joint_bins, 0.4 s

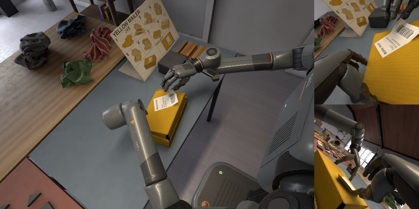R joints 1 46 -26 100 -51 29 87, 517 -108 146, 38 55 -74, 42 61 67, 31, tips 17 24 123, 26 71 124, 6 71 124, -13 40 67. L joints 28 23 -29 93 51 -77 -1, 558 59 76, -30 -9 -95, -70 70 15, 65, tips 17 12 122, 28 -96 126, 6 -44 75, -13 -40 67. Torso joints 731. Base. Camera 230 311 794, 37 -41 -83, -83 -55 -10

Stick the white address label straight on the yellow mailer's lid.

128 128 128 128 128 128 128 99 128 127 128 128 128 128 128 128 128 128 128 128 128 128 128 128 128 128 128 134 128 128 128 128 128 128 128 128 128 128 128 128 128 128 128 128
